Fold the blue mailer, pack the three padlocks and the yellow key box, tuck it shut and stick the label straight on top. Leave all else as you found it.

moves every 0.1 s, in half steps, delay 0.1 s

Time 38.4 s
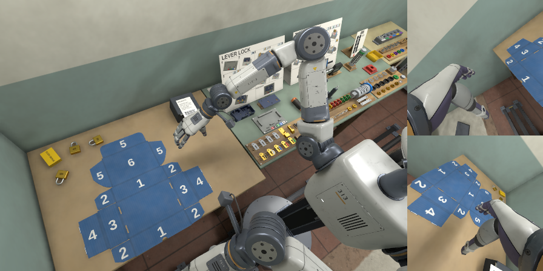C557 R515694367500600500414500449096t515488623i521606624m504606625r487607622l472604602e598600404 L521657255500600500586500551096t515512623i521394624m504394625r487393622l472396602e609626222

hold
R500498500 L500496500
R500490500e500490500 L500490500e500490500
R500478500e500478500 L500478500e500478500
R500464500e500464500 L500466500e500464500
R500456500e500458500 L500456500e500458500
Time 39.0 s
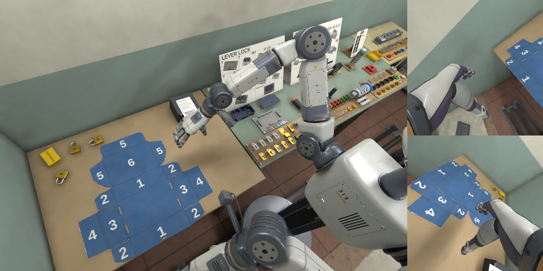C557 R515691367500600500414500449096t515488623i521606624m504606625r487607622l472604602e598596404 L520654255500600500586500551096t515512623i521394624m504394625r487393622l472396602e610623222

R500446500e503452500 L500446500e500452503
R500446500e506450499 L500444500e500450503
R500450500e503452500 L500448500e502450501
R500454500e500454500 L502454501e500454500
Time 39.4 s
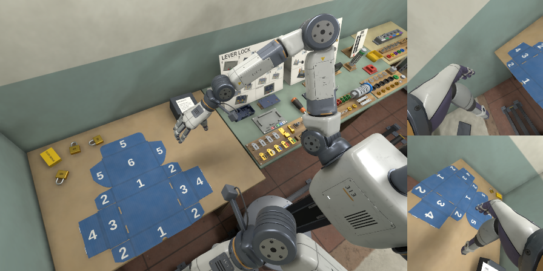C557 R515680367500600500414500449096t515488623i521606624m504606625r487607622l472604602e599587404 L520642255500600500586500551096t515512623i521394624m504394625r487393622l472396602e610613222

R500454500e500454500 L500456500e500454500
R500454500e500454500 L500454500e500454500
R500454500e500454500 L500454500e500454500
R500456500e500454500 L500454500e500454500
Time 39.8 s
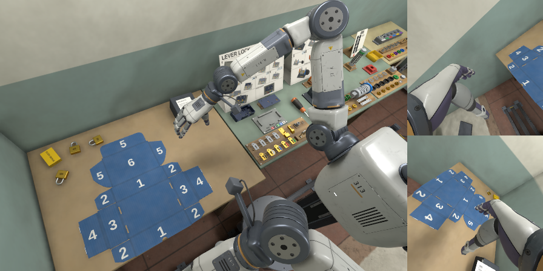C557 R515672367500600500414500449096t515488623i521606624m504606625r487607622l472604602e599578404 L521635255500600500586500551096t515512623i521394624m504394625r487393622l472396602e610604222

R500454500e500454500 L500456500e500456500
R500458500e500456500 L500458500e500456500
R500456500e500456500 L500456500e500456500
R500458500e499456502 L500458500e500456500
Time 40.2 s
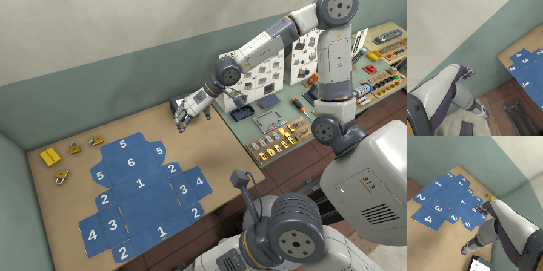C557 R515663367500600500414500449096t515488623i521606624m504606625r487607622l472604602e599569404 L521626255500600500586500551096t515512623i521394624m504394625r487393622l472396602e610595222

R500454500e500454500 L500454500e500454500
R500454500e500454500 L500454500e500454500
R500454500e500454500 L500454500e500454500
R500456500e500454500 L500456500e500456500
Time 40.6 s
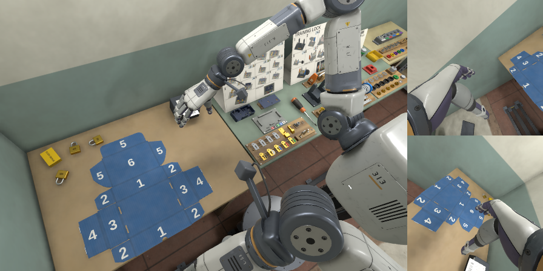C557 R515654367500600500414500449096t515488623i521606624m504606625r487607622l472604602e599560404 L521617255500600500586500551096t515512623i521394624m504394625r487393622l472396602e610586222

R500456500e500456500 L500456500e500456500
R500458500e500456500 L500456500e500456500
R500458500e499456502 L500458500e498456499
R500466500e493458502 L500466500e498460496
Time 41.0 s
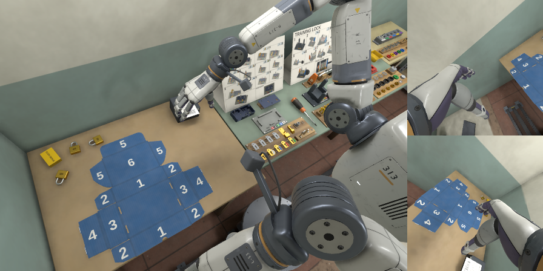C557 R515645367500600500414500449096t515488623i521606624m504606625r487607622l472604602e599551404 L521608255500600500586500551096t515512623i521394624m504394625r487393622l472396602e610577222

R500478500e493468502 L500478500e498470496
R500490500
hold
hold
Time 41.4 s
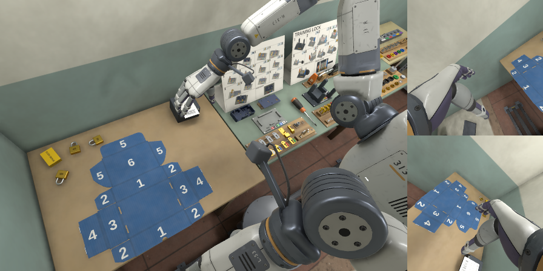C557 R515642367500600500414500449096t515488623i521606624m504606625r487607622l472604602e598547404 L521604255500600500586500551096t515512623i521394624m504394625r487393622l472396602e609574222

hold
hold
hold
R500500500 L500498500
R500506497499498502500
